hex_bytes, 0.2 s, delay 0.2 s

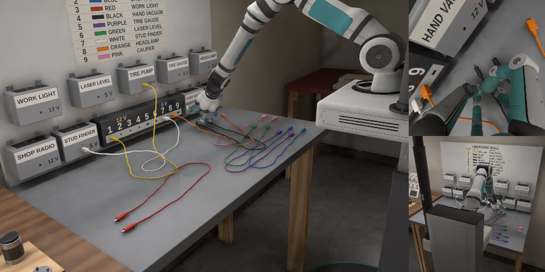R -38 472 1476, -34 78 53, 41 63 -66, 35, tips 0 15 134, 25 -9 109, 18 25 148, -18 25 148, -25 -9 109. Base. Camera 526, -2 36 93, 100 5 0

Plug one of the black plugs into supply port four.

800800800800800800D3380082E7868008008007EE7F57F68117E87F6800800800800800800
